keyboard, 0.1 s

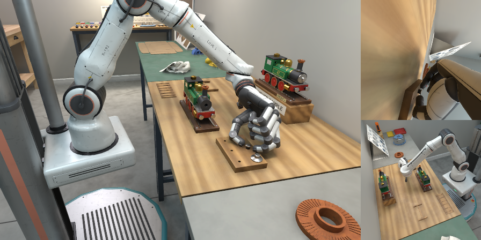R 193 385 532, -51 50 -71, 81 -2 -59, 10, tips 23 44 154, 25 90 156, 9 62 105, -14 57 94, -30 55 84. Base. Camera 1260, 0 48 88, 100 -1 0

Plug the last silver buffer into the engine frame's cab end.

> x4 thumb -1 2 0 index 0 -2 0
